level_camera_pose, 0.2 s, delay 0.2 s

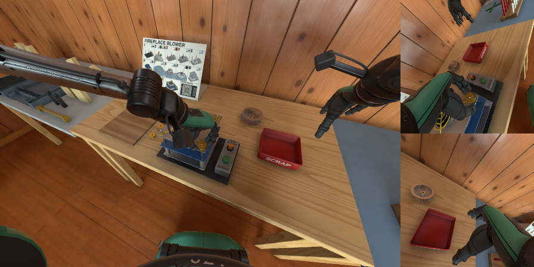R 349 267 278, 0 100 0, 63 0 78, 96, tips 15 -12 123, 21 106 124, 4 106 125, -13 107 122, -28 104 102. L 2 321 243, -1 100 1, -87 0 -50, 33, tips 14 -22 125, 24 -71 125, 6 -71 125, -10 -40 66, -22 -40 59. Base. Head 4 41. Camera 488, -1 75 66, 100 1 0
R587567319500600500563500578096t500500500i500500500m500500500r500500500l500500500 L500580311499600501413500450033t500500500i500500500m500500500r500500500l500500500 B500500500 E500500

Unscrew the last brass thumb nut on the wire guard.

R587567320 L500580311500600502400500506034l501501501
